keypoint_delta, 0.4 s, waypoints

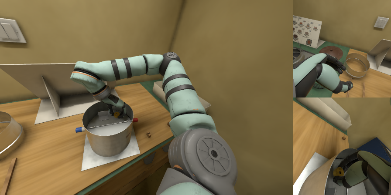R -80 343 307, -7 100 0, 100 7 1, 18, tips 13 25 104, 18 57 105, 3 54 105. L -425 180 -57, 37 66 65, 92 -20 -33, 31, tips 13 -17 104, 18 -61 105, 4 -61 105. Base. Head -53 30. Camera 462, 10 59 80, 99 -17 0

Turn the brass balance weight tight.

R499500495523500526483498495t501515495i499490497m501494498 L500500500496501501505499498t500501500i500500500 B500500499 E500500
